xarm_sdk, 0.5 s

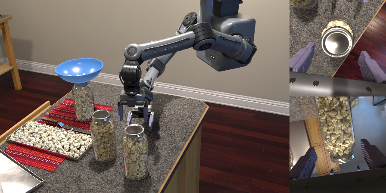R 571 225 173, 48 84 -26, -87 50 0, 94. L 632 335 297, 0 0 -100, -88 47 -1, 94. Base. Camera 1053 1616 1124, -31 -83 -47, -93 37 -4
right.set_servo_cartesian([570.6, 225.2, 173.0, -179.5, 75.0, -119.4])
right.set_gripper_position(850)
left.set_servo_cartesian([631.5, 334.6, 296.9, -179.7, 0.0, -118.3])
left.set_gripper_position(850)
base.move(0.0, 0.0, 0.0)

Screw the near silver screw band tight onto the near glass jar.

finish()
